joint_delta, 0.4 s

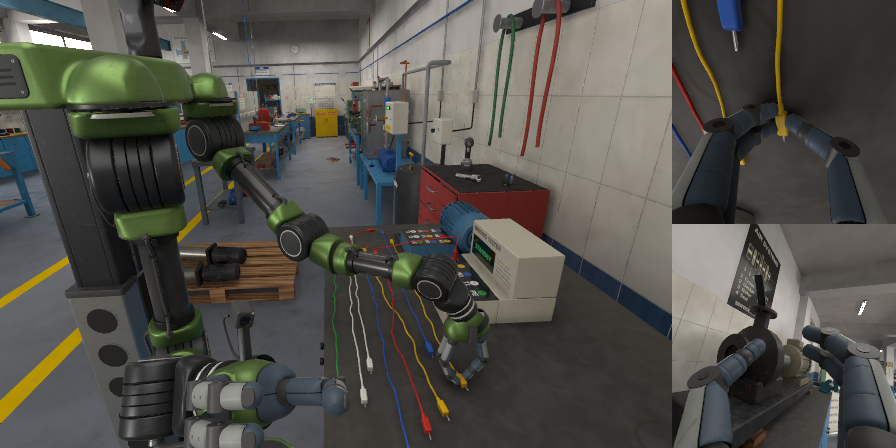R joints 70 -8 136 79 -49 0, 338 -611 1340, 43 -69 58, -90 -35 26, 40, tips 0 -29 145, 12 28 147, -12 28 146. L joints -38 47 48 -18 -60 -139, 648 -209 957, -4 -11 -99, 100 -8 -3, 6, tips 0 9 144, 12 -14 146, -12 -13 146. Torso joints 682. Base. Camera 364 -784 1531, 4 94 -35, 100 -5 -3

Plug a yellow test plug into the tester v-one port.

R501499501501499500501t500500500i500501500m500500500 L482352781409564485494t500488495i500512496m500512496 B500500500
